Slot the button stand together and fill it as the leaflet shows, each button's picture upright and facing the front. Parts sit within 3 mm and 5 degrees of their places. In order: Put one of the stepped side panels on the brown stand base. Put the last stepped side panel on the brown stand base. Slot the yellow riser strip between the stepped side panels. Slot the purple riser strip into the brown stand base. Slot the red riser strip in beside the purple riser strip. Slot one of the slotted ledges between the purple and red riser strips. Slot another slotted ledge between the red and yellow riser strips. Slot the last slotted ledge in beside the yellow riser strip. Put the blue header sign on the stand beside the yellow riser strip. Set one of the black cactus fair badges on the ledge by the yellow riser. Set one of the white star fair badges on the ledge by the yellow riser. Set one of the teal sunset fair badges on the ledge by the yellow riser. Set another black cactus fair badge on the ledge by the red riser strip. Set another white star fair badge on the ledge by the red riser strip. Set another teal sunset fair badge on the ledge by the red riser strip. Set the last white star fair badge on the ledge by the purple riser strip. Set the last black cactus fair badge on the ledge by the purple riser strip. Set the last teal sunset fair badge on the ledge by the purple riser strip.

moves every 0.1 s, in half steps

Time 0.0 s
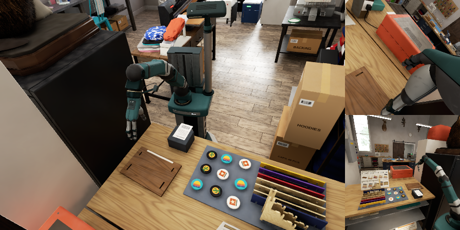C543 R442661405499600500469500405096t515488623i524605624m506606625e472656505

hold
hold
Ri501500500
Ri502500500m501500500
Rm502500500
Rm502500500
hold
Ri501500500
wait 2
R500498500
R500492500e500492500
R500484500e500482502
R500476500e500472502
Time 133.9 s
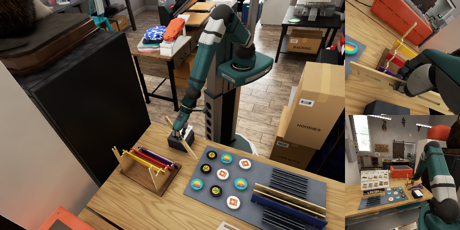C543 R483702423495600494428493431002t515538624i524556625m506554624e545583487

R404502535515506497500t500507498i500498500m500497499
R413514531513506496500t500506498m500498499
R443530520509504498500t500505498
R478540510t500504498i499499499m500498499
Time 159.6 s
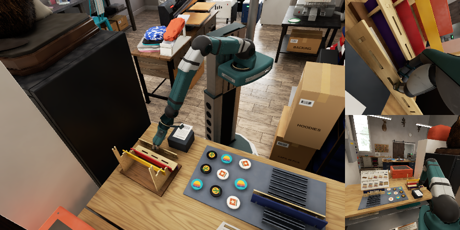C543 R449732433468593517452500413003t515538624i524556625m506556625e521613482

R500502500500500500500i500498499m500497499
Rt500505499
hold
Rt500503499i500499500m500498499
Rt500500499i499500500m500501500
Rt500498500i500502500m500502500
Rt500497500i500503500m500503500
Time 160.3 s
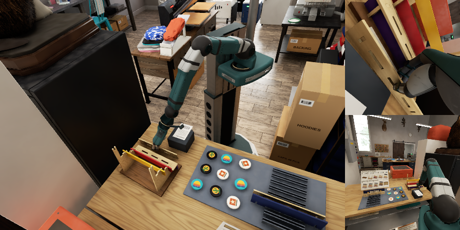C543 R449732433468593517451500413005t515537624i524557625m507557625e521613482

hold
Ri500502500
Rt500499500m500501500
Rt500499500i500501500
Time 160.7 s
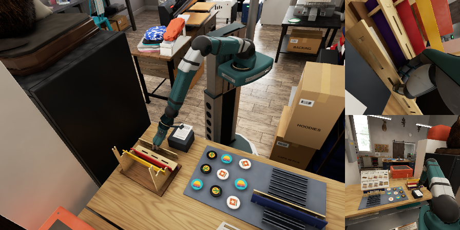C543 R449732433468593517451500413009t515535624i524559625m507559625e521613482

hold
Rt500499500m500501500
hold
Rt500502499i500499499m499500500
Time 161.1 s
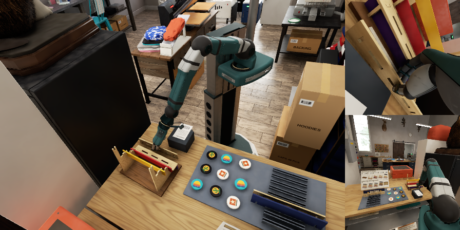C543 R449732433468593517451500413011t515534624i524560625m507560625e521613482

Rt501513496i499494498m499495498
Rt500504501i500496501m500496501
Rt500501501i500498501
Rt501503499i499499499m500498499
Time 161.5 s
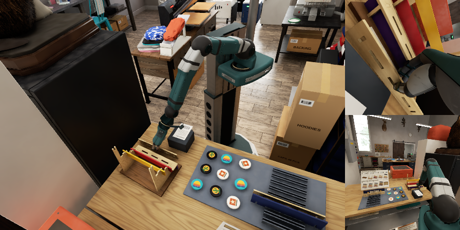C543 R449732433468593517451500413004t515538624i524557626m507557625e521613482

Rt502517492i498494496m499494495
R500492500t502519491i498493496m499493495
R500478500t502516493m499494497
R505466495495502503500t502519491i498489496m500491496
